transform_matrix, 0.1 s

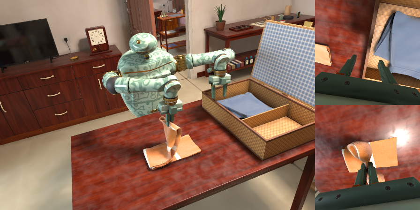R 604 -63 947, 0 -12 -99, 1 99 -12, 8. L 507 296 956, 11 -8 -99, 8 99 -8, 60. Base. Camera 1447 -386 1596, -82 26 -51, 36 93 -10
right matrix: -1.000 0.008 0.000 0.604 0.008 0.993 -0.119 -0.063 -0.001 -0.119 -0.993 0.947; gripper: 0.008
left matrix: -0.991 0.078 0.107 0.507 0.069 0.994 -0.083 0.296 -0.113 -0.075 -0.991 0.956; gripper: 0.060
base: 0.000 0.000 0.000

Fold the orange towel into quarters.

right matrix: -1.000 0.010 0.011 0.605 0.008 0.988 -0.157 -0.050 -0.012 -0.156 -0.988 0.932; gripper: 0.004
left matrix: -0.991 0.078 0.107 0.507 0.069 0.994 -0.084 0.296 -0.113 -0.076 -0.991 0.956
